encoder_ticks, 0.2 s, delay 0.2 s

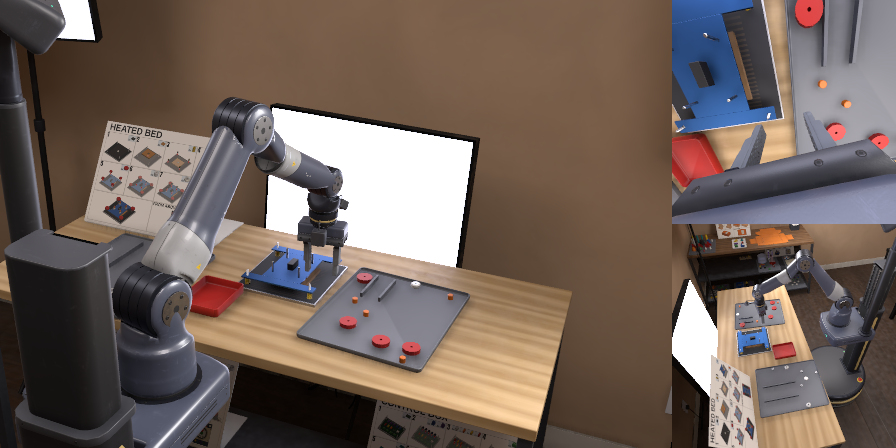R joints 13 49 71 0 60 -20, 578 -115 97, 0 0 -100, 13 -99 0, 56. Torso joints 499. Base. Camera -966 -744 976, 85 33 -42, 37 -93 3
2192,2604,2861,2050,2726,1820,56,499,0,0,2048

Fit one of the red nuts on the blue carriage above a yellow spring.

2309,2565,2946,2053,2680,1643,56,499,0,0,2048
